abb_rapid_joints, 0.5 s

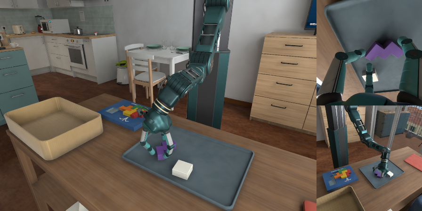R joints 20 39 56 -32 -70 -126, 579 -242 40, 0 0 -100, -34 94 0, 75, tips 0 -20 153, 71 41 152, -30 17 152. Torso joints 671. Base. Camera 1151 -173 475, -90 -10 -42, -10 99 -2
MoveAbsJ [20.3,39.3,55.7,-31.5,-69.9,-125.7], vmax, fine, tool0;
g_MoveTo 74.6;
Set_thumb [0.0,-19.9,152.6];
Set_index [71.3,41.2,152.5];
Set_middle [-30.0,17.3,152.4];
Set_torso [670.6];
Set_base [0.0,0.0,0.0];

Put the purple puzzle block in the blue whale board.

MoveAbsJ [20.3,39.4,53.4,-32.1,-68.0,-124.4], vmax, fine, tool0;
g_MoveTo 74.3;
Set_thumb [0.0,-20.6,152.5];
Set_index [71.3,40.9,152.5];
Set_middle [-29.9,17.7,152.3];
